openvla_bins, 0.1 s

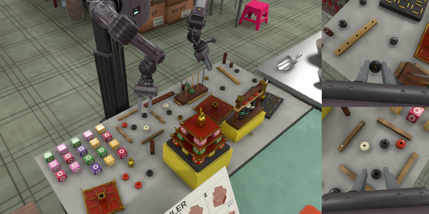R -81 13 1385, -9 97 22, -98 -12 13, 38. L 275 -227 1591, 47 75 46, -33 64 -70, 27. Base. Camera 1812, 0 -74 -67

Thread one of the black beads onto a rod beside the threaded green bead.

128 128 128 128 128 128 88 116 123 116 128 138 136 3 128 128 128
